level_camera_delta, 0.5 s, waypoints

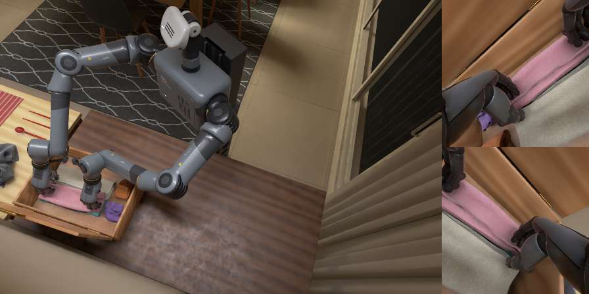R -650 1212 404, -5 98 17, -29 15 -95, 34, tips 17 22 124, 26 72 125, 6 72 125, -15 72 121. L -460 1217 352, 4 99 15, 29 -15 94, 34, tips 17 -22 124, 26 -72 124, 6 -72 124, -15 -72 121. Base. Camera 2074, 7 89 45, 100 -8 0

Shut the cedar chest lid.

R514468517490501501501t500499500i500500500m500500500r500500500 L514467517490500503501t500500500i500500500m500500500r500500500 B500500500
